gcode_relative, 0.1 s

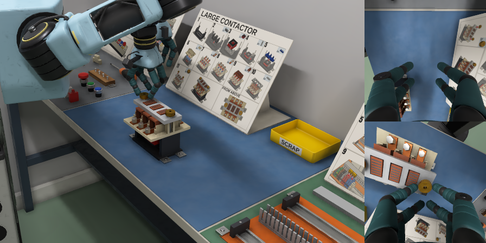R 341 -15 141, 7 5 -100, -62 78 0, 26, tips 19 -21 130, 19 21 131, -19 9 128, -19 -9 128. L 413 133 161, 0 0 -100, 96 28 0, 45, tips 19 31 131, 19 -30 131, -19 -30 131, -19 30 131. Base. Camera 9 -1178 681, 31 83 -47, 94 -34 3

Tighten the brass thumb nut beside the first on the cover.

T1 G91 G1 X-3.5 Y1.5 Z0.0 A0.0 B0.0 C12.5 S33.6
T1 M100 (index) 0.0 -1.1 0.0
T1 M100 (middle) 0.0 1.8 0.6
T1 M100 (ring) 0.0 -1.8 0.6
T2 G91 G1 X0.0 Y0.0 Z0.0 A0.0 B0.0 C0.0 S44.3
